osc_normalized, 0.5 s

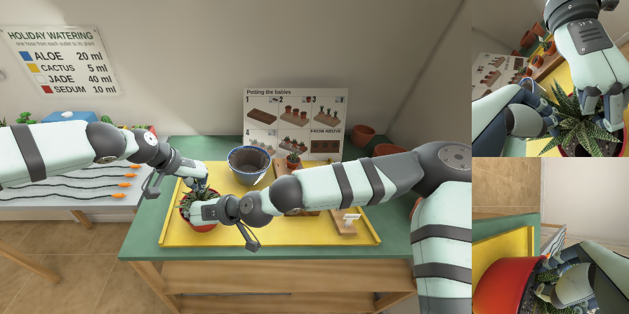R 441 71 99, 63 19 -75, -19 98 9, 13, tips 13 26 104, 21 49 106, 5 54 104, -8 34 50. L 487 80 141, 5 3 -100, -33 94 1, 0, tips 12 -43 102, 18 -43 106, 4 -31 101, -8 -36 47. Base. Camera 140 -4 549, 76 -4 -64, -6 -100 0

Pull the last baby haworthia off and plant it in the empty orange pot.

[-0.122, -0.248, 0.410, 0.002, 0.002, -0.030, 1.00, -0.002, -0.031, 0.019, 0.001, 0.010, 0.009, -0.001, 0.007, 0.011, 0.000, 0.007, -0.016, -0.003, 0.001, 0.010, 0.000, 0.000, 0.000, 1.00, -0.005, 0.027, 0.021, 0.003, -0.008, 0.004, 0.004, -0.005, 0.006, 0.000, 0.000, 0.000, 0.000, 0.000, 0.000]
